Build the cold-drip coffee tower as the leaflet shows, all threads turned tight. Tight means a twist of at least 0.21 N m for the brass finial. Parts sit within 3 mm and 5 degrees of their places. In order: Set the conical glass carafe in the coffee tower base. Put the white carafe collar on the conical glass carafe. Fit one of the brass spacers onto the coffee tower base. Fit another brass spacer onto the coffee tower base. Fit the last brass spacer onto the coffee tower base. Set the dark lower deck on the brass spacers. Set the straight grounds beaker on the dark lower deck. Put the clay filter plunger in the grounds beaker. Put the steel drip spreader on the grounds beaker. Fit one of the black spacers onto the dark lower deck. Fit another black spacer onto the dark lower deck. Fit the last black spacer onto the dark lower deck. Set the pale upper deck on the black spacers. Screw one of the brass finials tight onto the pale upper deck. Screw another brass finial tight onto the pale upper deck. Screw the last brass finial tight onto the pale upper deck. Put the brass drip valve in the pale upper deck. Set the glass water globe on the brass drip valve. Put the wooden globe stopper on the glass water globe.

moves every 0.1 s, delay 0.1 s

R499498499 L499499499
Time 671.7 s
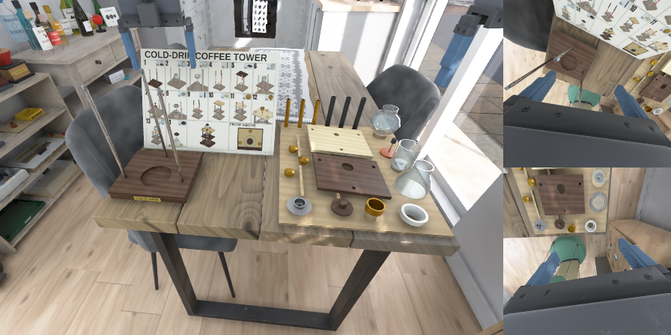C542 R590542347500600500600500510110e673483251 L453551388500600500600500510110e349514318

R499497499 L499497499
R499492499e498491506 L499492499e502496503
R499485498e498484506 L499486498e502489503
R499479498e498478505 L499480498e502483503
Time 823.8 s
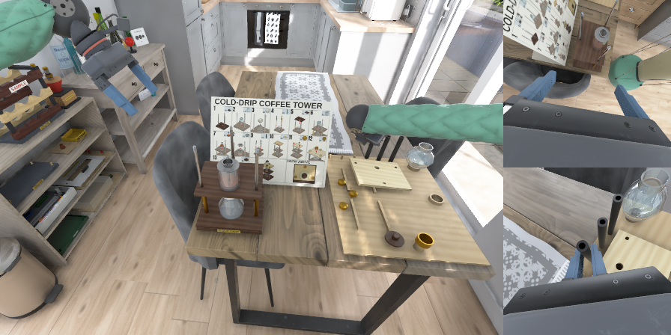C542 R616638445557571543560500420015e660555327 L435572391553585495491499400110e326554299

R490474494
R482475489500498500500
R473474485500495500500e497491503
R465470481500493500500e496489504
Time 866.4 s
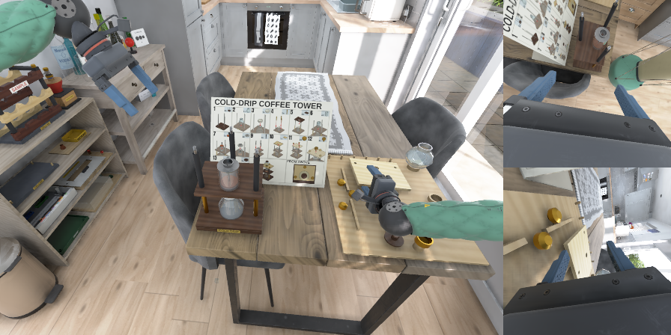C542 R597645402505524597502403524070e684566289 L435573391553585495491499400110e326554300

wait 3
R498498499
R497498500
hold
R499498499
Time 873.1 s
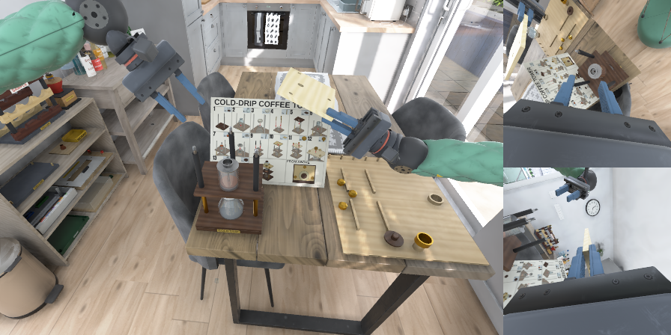C542 R541573379409464522536407496010e684555289 L469567369559580505428556460044e331560307

R486491491502483496500 L506499500506506482500
R488491492503483494500 L506498500506506482500
R490493494504484493500 L506499501506505483500
R491494495504484493500 L506499501506505483500
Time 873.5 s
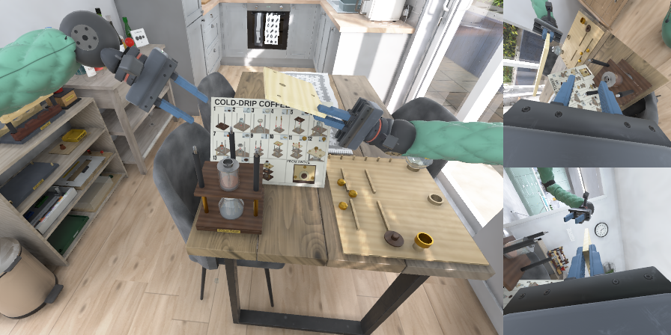C542 R535570376405470494530405503010e679547301 L473567370580560505444578473044e328573301

R493495496504483493500 L505500500506506483500
R494495497504483493500 L505500500506506483500
R495496497504484493500 L505499501505506483500e507535497
R496496497504484494500 L505498500505506483500
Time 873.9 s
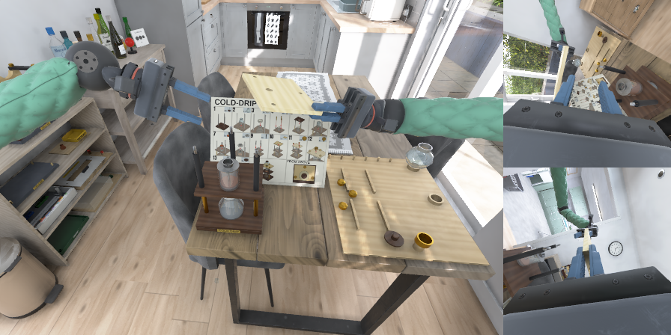C542 R533569374406481471519402504010e674542308 L475567371591540503461590483044e329584298

R498496497504483494500 L505497499506505483500
R498497497504483493500e473476530 L504498499506505483500
R497498497504484493500e467463531 L503498499506506483500
R496497496503485494500e462455530 L504498499506506484500
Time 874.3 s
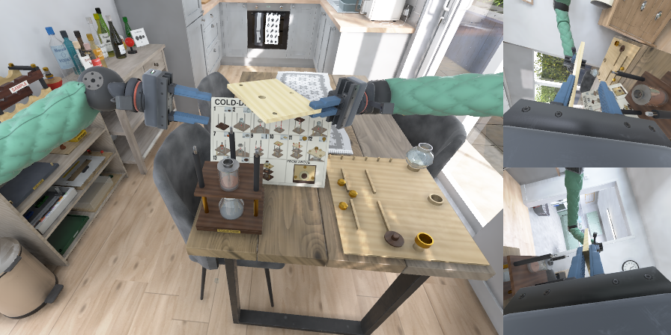C542 R532568374415492448507400503010e666533317 L477567371598517497483598493044e333600296

R494496496502490496500e469468523 L507499499504504489500
R492495495502495498500 L510501499502501495500e519524507
R495496495501498500500 L508500499501500498500
R499497497
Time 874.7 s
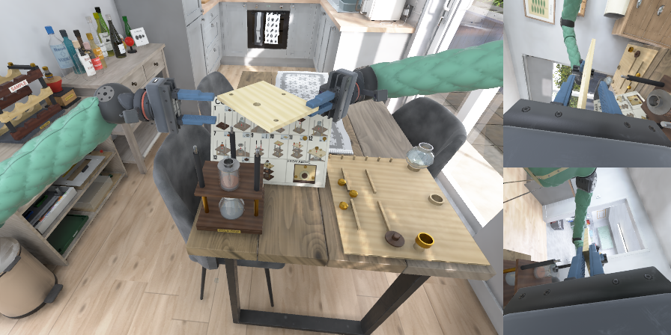C542 R531567372424500435500400500010e656519324 L481567371600501492499600500044e341614296

hold
L500498499
R499498499500500501500
hold
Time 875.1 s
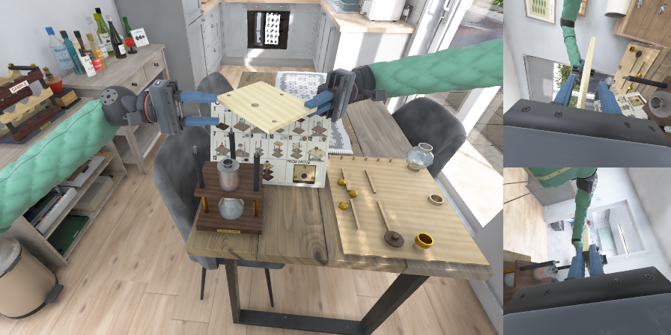C542 R530567372424500435500400500010e655519325 L482567371600500492500600500044e341616297

hold
L502499499
L505499499
L511499500500501500500
